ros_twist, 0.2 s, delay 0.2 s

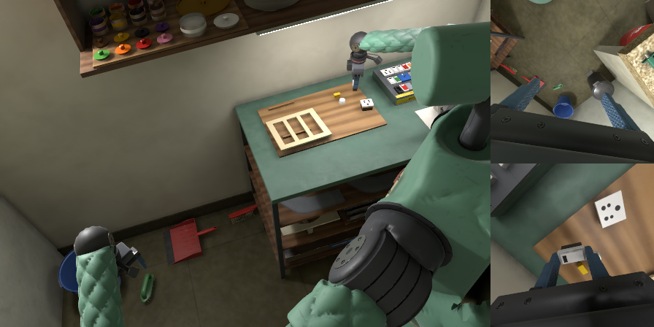R 661 -778 910, 1 -1 -100, -54 84 -1, 45. L 649 499 1094, 0 0 -100, 0 100 0, 110. Base. Camera 16 539 2076, 49 -43 -76, -76 -64 -12

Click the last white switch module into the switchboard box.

right_twist: {linear: {x: -0.222, y: -0.171, z: 0.022}, angular: {x: -0.02, y: -0.01, z: 0.43}}
right_gripper: {position: 0.035}
left_twist: {linear: {x: -0.003, y: -0.002, z: 0.003}, angular: {x: 0.00, y: 0.00, z: 0.00}}
left_gripper: {position: 0.110}
cmd_vel: {linear: {x: 0.000, y: 0.000}, angular: {z: 0.00}}
